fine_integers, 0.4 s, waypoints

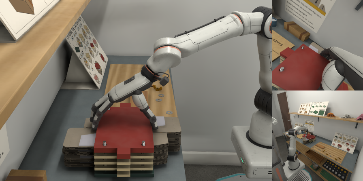R 657 273 109, 1 6 -100, 100 1 1, 136, tips 22 -34 165, 30 167 166, 6 167 167, -18 167 162, -39 153 142. Base. Camera 622 1372 759, 0 -91 -42, -100 0 1
65748,27347,10867,-21886,-22038,-711,13630,2153,-3401,16509,3021,16732,16553,592,16740,16733,-1758,16720,16167,-3927,15270,14212,0,0,0

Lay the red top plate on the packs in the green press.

65728,27378,10947,-21886,-22035,-699,13630,1782,-3632,16397,3025,16966,16312,579,17055,16535,-1765,17027,15947,-3956,15541,14054,-21,-14,-3
